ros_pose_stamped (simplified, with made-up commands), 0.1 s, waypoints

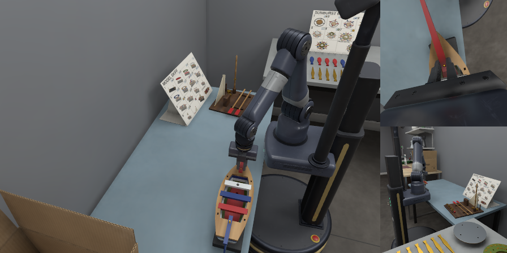R 266 292 893, 0 -1 -100, -100 3 0, 15. Base. Camera 234 1110 1788, 23 -74 -64, -97 -26 -4
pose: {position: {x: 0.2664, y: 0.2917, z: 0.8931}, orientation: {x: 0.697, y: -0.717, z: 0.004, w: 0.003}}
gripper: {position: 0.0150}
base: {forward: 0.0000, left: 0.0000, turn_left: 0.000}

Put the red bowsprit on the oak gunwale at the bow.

pose: {position: {x: 0.2660, y: 0.2917, z: 0.8867}, orientation: {x: 0.691, y: -0.723, z: 0.003, w: 0.004}}
gripper: {position: 0.0000}
base: {forward: 0.0000, left: -0.0003, turn_left: 0.000}
